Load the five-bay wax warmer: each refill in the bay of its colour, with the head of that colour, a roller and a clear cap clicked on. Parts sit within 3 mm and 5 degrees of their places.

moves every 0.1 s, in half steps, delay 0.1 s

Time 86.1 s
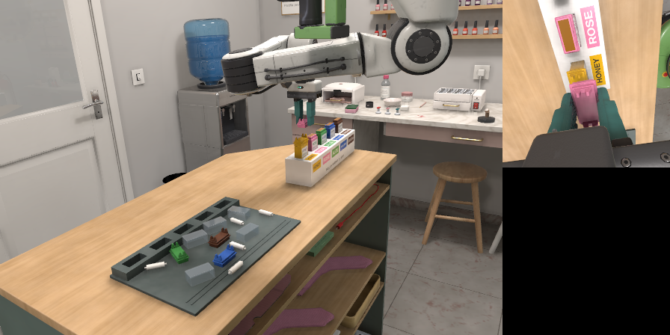C520 R539585574500600499583499444028e495532504

R533534577e529508572
R520542548e520514542
R508536521501498502500
R501522504
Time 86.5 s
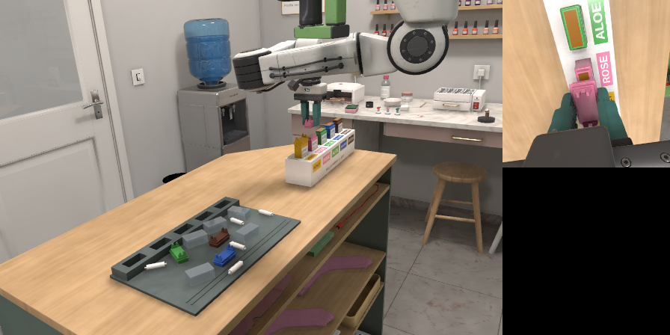C520 R544591585500600500584500445028e500534515

hold
hold
R499500498
hold
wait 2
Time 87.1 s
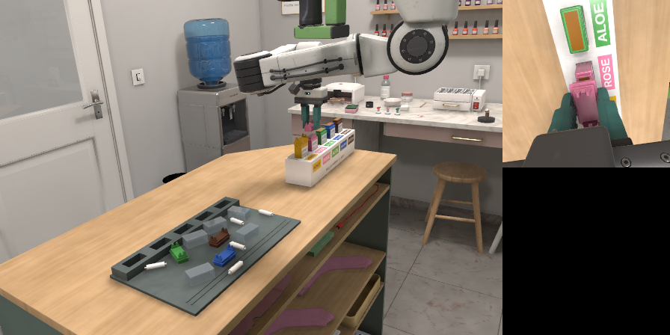C520 R544593585500600500584500446028e500536515

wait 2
R500512500
R500524500500502500500
R500524500
R500518500
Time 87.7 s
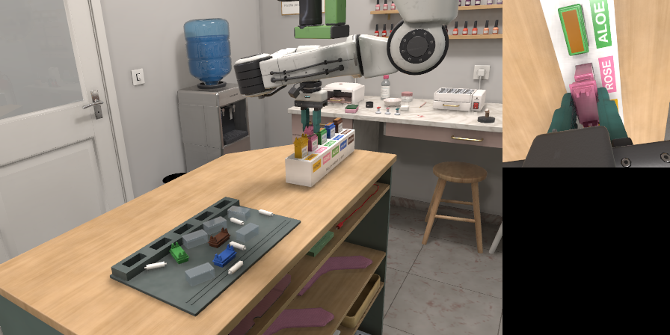C520 R544596585500600500584500445028e500537515

R500518500
R500520500
R500530500
R499540498
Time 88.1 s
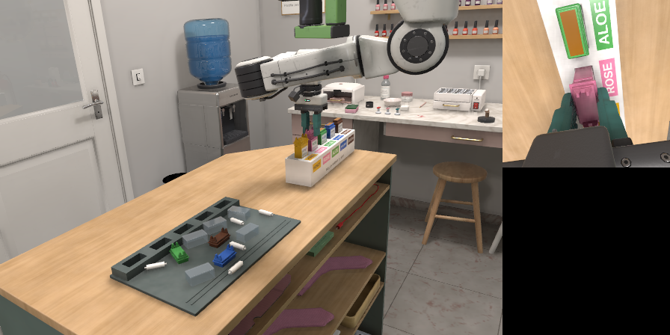C520 R544599585500600500583500445028e501539515

R499532498
R500530500
R500518500500500500500
R499506498
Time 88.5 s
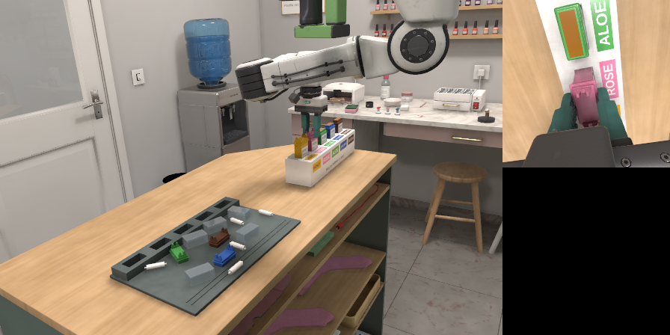C520 R544600585500600500583500445028e501540515

R499494498
R500484500
R500484500e499486503
Re498488501
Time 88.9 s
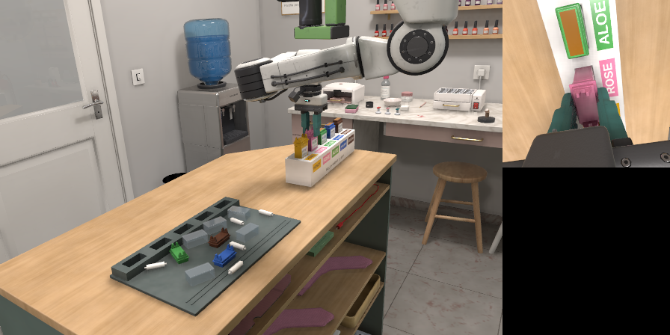C520 R544598585500600500583500445028e501540515

hold
hold
R500506500
R500512500500500500512
R500510500
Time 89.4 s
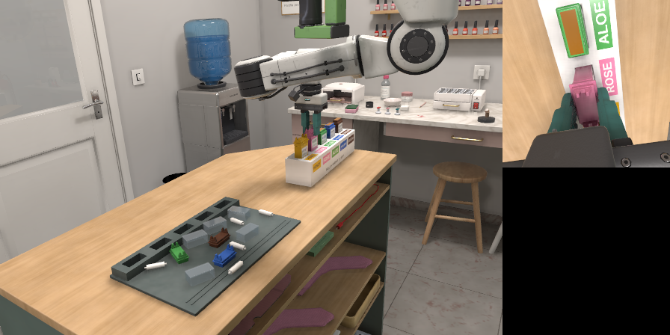C520 R544598585500600500583500445028e501539515

hold
hold
hold
hold
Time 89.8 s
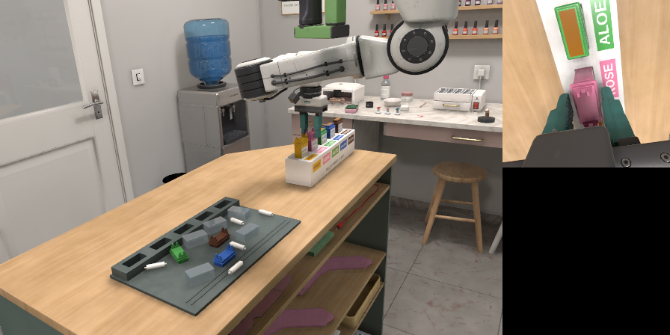C520 R544600585500600500583500445040e501540515

hold
hold
R500484500
R499466496
R486446480500496500500
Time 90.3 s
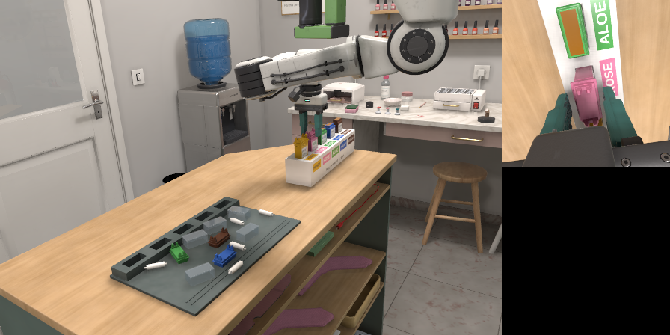C520 R544597585500600500583500445040e501539515

R470440460500492500500
R453456437500486500500e470476432
R441482422500482500500e467488408
R435502413500478500500e471500394
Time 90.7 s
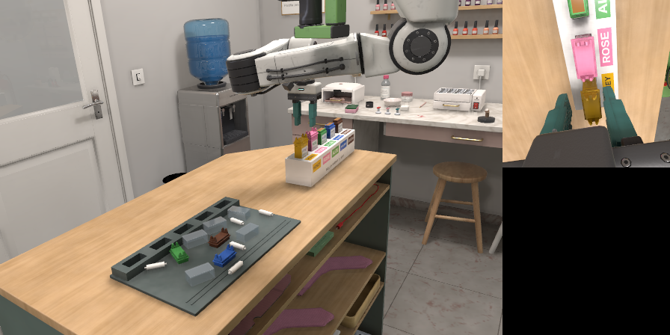C520 R536588575500600500587500451040e496534506

R435512413500478500500
R436518415498478501500
R436522415497478499500
R438524414499478498500e502512392
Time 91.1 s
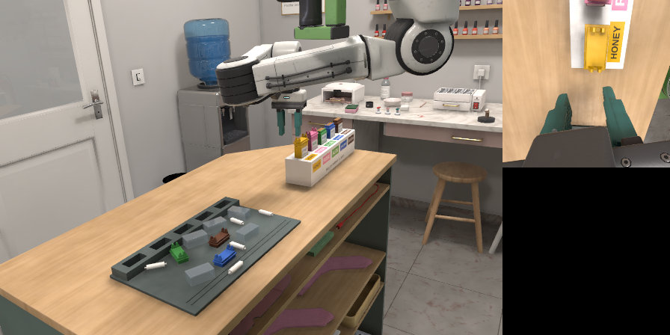C520 R522590557500600500594500466040e492535483

R436522415500480500500e507504395
R436522415499480503500
R436524415498478501500
R436522415500478500500
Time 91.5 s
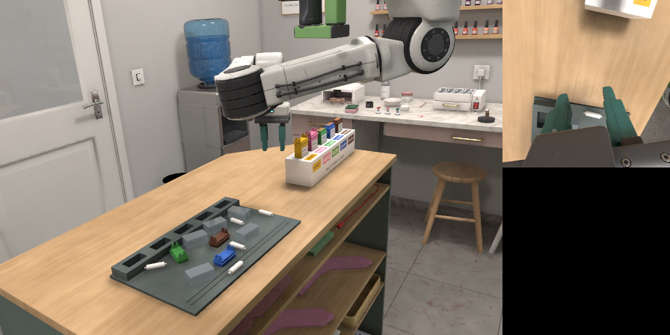C520 R509596539500600500598500481040e493538460

R436524415500478500500
R437524417500478500500e532506415
R437522417500478500500e533500423
R436522415500480500500e535500429
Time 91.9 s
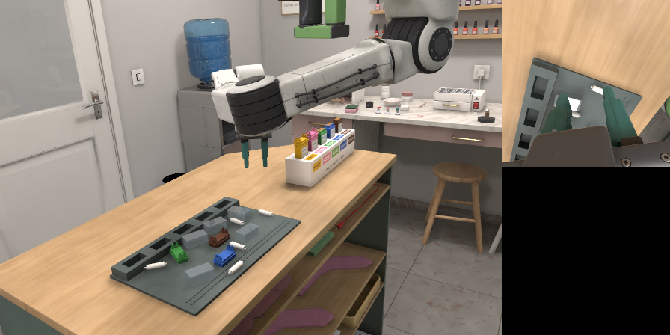C520 R494601519500600500600500499040e501540436

R435522413498480501500e537504433
R436522415498478501500e536504442
R437524417500478500500e534504449
R438524414500478500500
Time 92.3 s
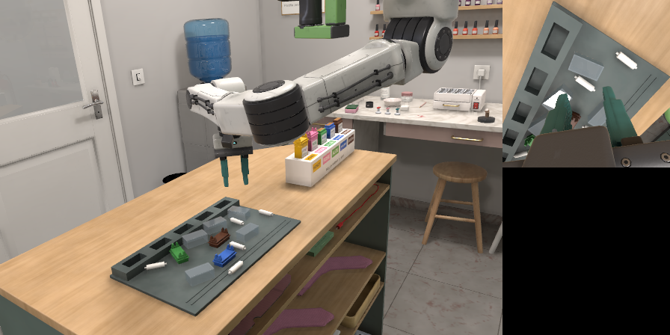C520 R482605503500600500599500513040e507541426

R438524414500478500500
R436522415501478502500
R437522417499478503500
R437522417498478501500e516500481
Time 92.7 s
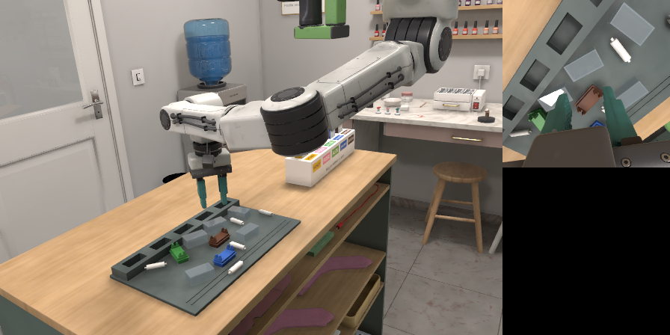C520 R468611484500600500596500529040e514543417

R437524417500480500500e512500487
R439526416500480500500e510506492
R444528425500480500500e507512497
R459528447498484501500e501512504
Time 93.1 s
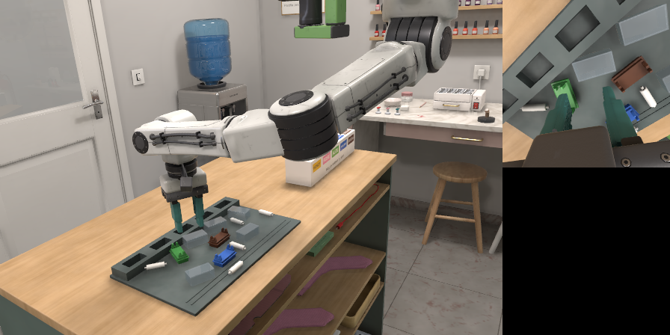C520 R453617465501600500589499545040e517544414

R475524469499490503500e500510504
R489514487
hold
R500500500500500500500
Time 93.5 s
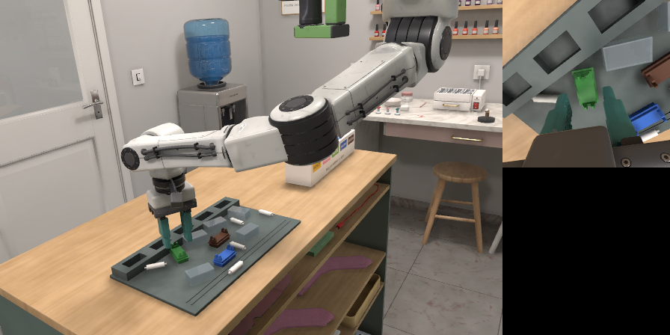C520 R450620461500600500587500549040e517546415

hold
R503498501
R501504502
R498514501
R499526503
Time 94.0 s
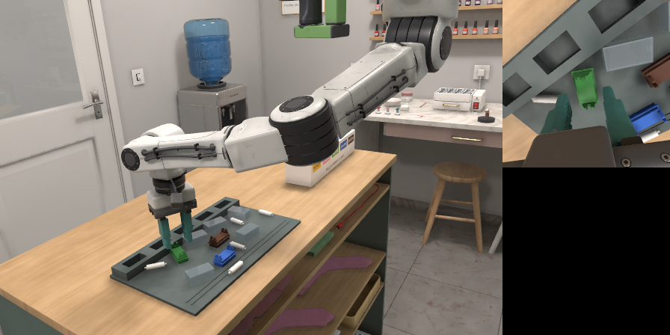C520 R450621461500600500587500549040e517546415

R501536502
R500536500
R500528500
R500516500
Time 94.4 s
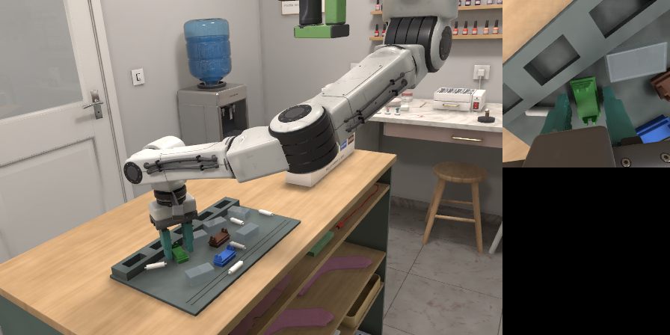C520 R450628461500600500587500549040e517550417

hold
hold
R500498500500500500460
hold
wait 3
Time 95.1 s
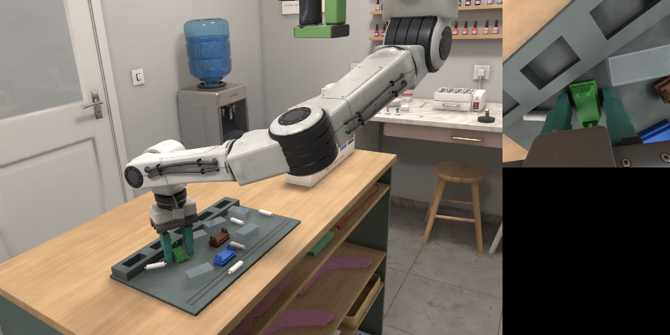C520 R450630461500600500587500549040e517551417

hold
hold
hold
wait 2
R501484502
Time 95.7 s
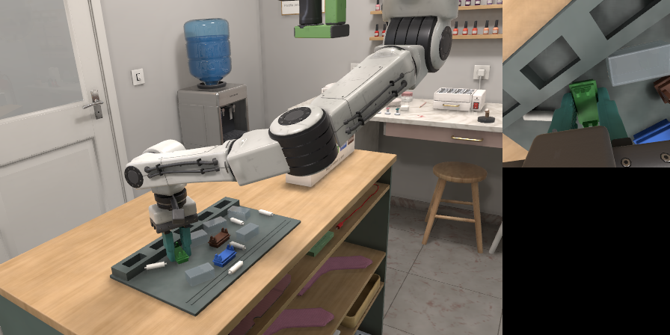C520 R450630461500600500587500549028e517551417

R504466505
R517444522500504500500
R533432543500510500500e497462486
R547436563500514500500e493462492
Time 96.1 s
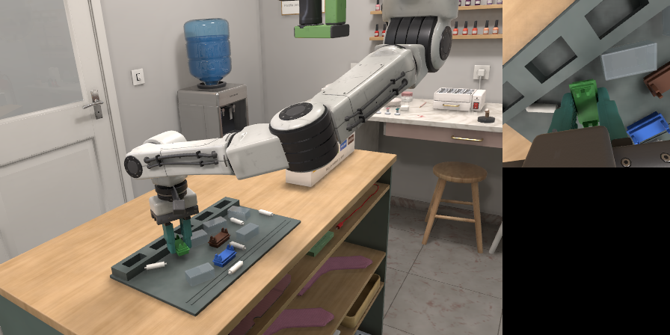C520 R451623463500600500588500548028e517548416

R555448573499516498500
R561458582499518498500
R563464583500520500500
R565470582502520499500e480490520
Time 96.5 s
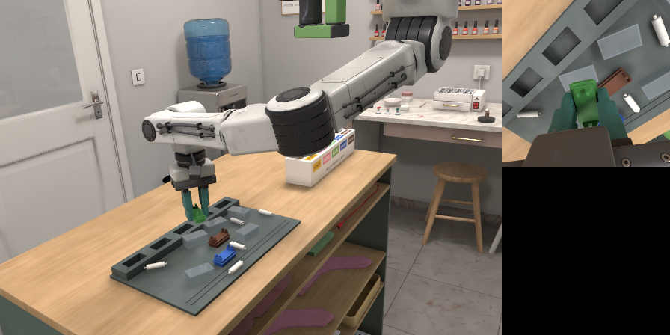C520 R462611478500600500593500538028e515542416

R564474585501518497500e474490527
R564476585499518498500e469494537
R564476585500518500500e469496542
R564474585500518500500e466494547
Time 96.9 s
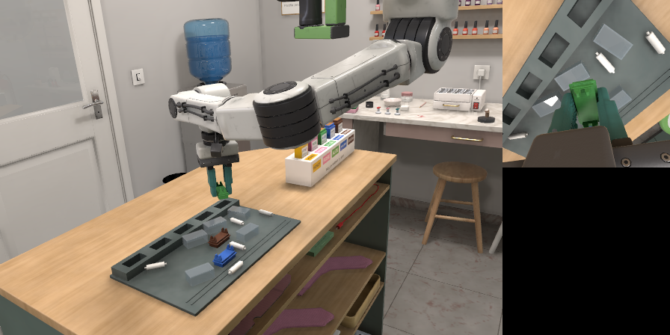C520 R476606496500600500597500524028e510541421

R562474586500518500500e464496556
R562476586502518499500e464496563
R564476585502518499500e463492567
R564476585500520500500
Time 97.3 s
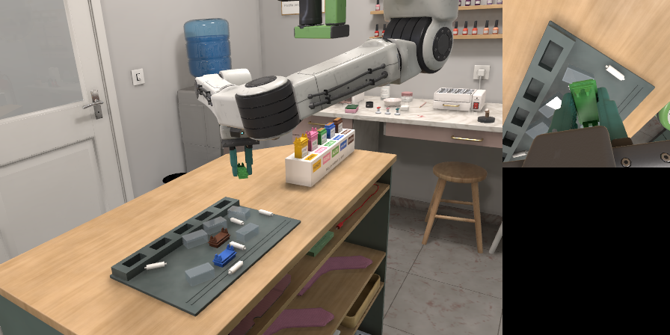C520 R491600516500600500600500510028e501539436

R565474587500520500500
R564474585500518500500
R564476585500518500500
R564476585500518500500e477488596
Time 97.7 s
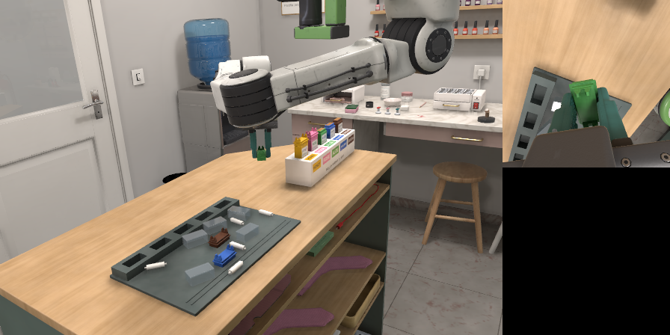C520 R503595532500600500600500497028e495538450

R564474585501518497500e482484601
R564474585501518497500e489484607
R564476585500518500500
R564476585501518502500
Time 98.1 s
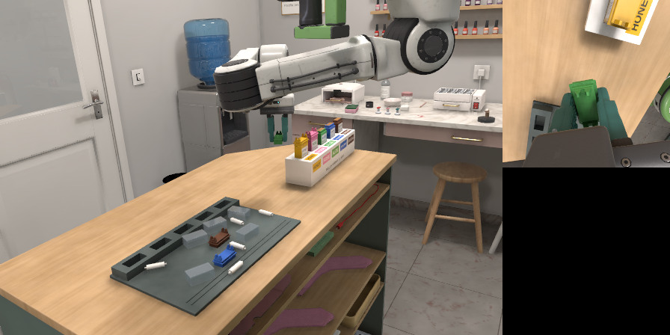C520 R518589553500600500598500482028e491535478

R564476585502520499500
R564476585502520499500e516484605
R564478585500518500500e523482607
R567482586500518500500e529484605
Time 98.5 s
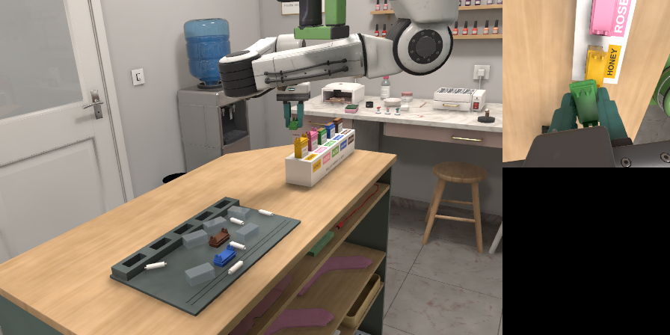C520 R530585569500600500595500470028e493533495

R567488586502518499500e536490602
R565496587502518499500e544494599
R564506585500518500500e548498593
R559528576500518500500e547508579
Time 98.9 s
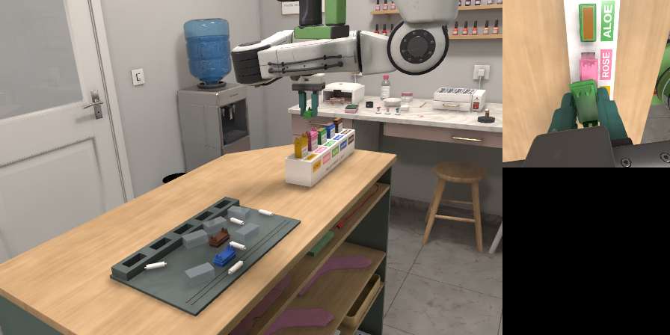C520 R544582587500600500591499458028e500530517

R548544565503518501500
R528546541503514501500
R513540517502508499500
R503524503
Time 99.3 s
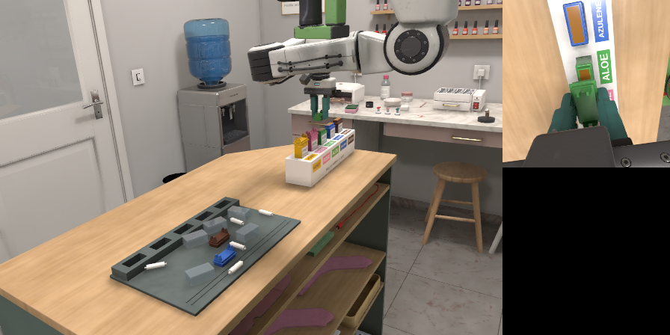C520 R554590601500600500585500447028e510533531

hold
hold
hold
R499512498
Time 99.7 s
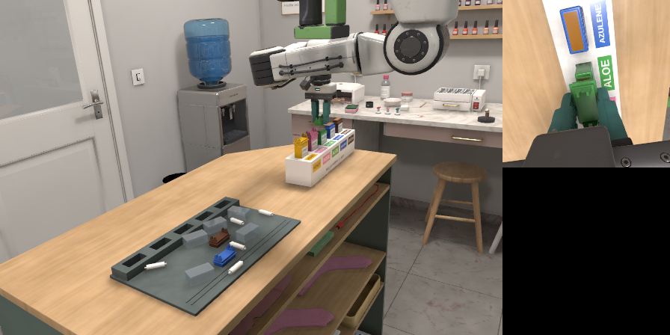C520 R554593601500600500584500446028e510535531

R499524496
R499526496500498500500
R499518498
R500516500
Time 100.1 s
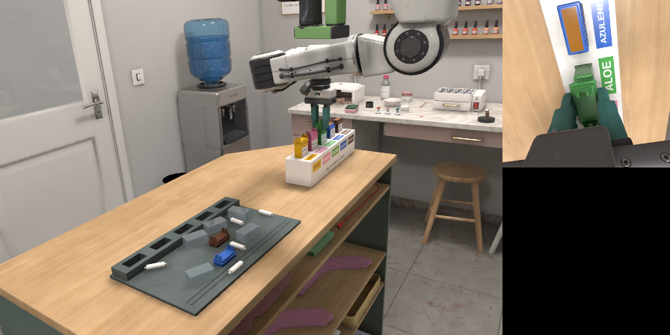C520 R554597601500600500584500447028e510537531

R500520500
R500530500
R500540500
R499540498
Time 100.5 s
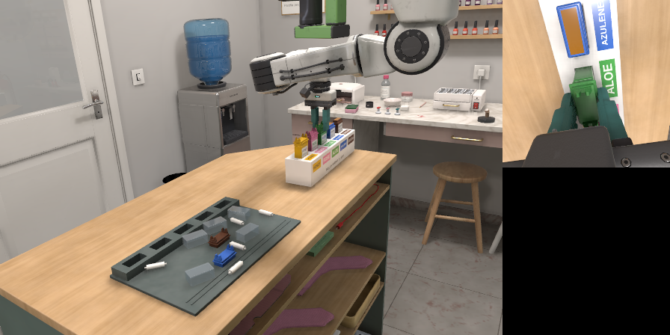C520 R554599601501600501585500447028e510539530

R499528498
R499518498e501500502
R499504498
R499494498
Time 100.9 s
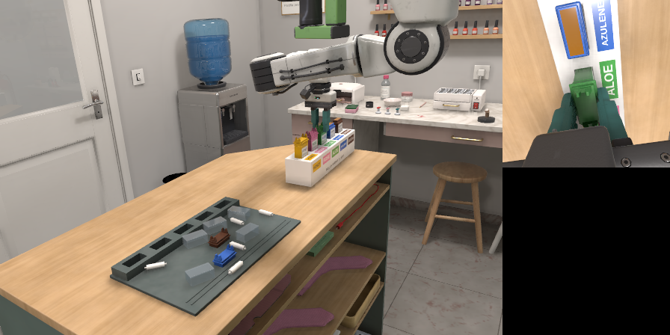C520 R554600601501600501584500447028e510539531

R499484498
R499482498
hold
hold
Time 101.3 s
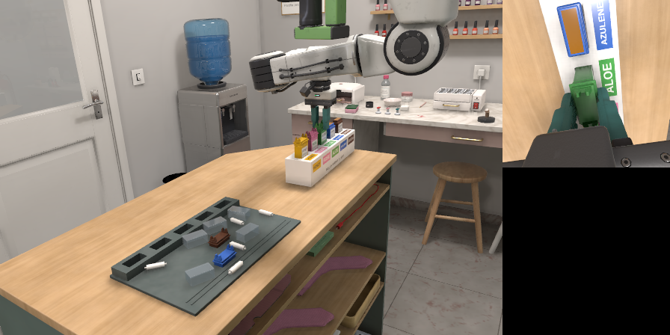C520 R554598601501600501584500446028e510538530

hold
R499504498
R499510498
R499512498
R499512498
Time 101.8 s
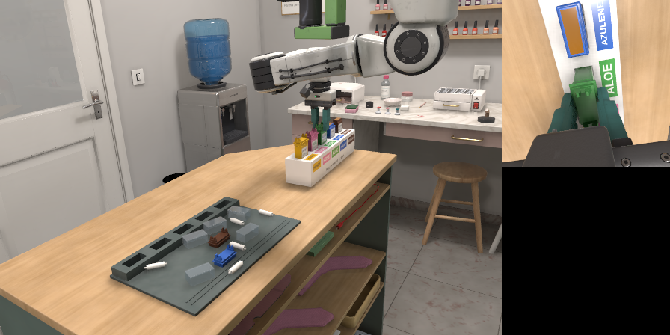C520 R554599601501600501584500446028e510538530

R499524498
R499534498
R499538498
R499534498
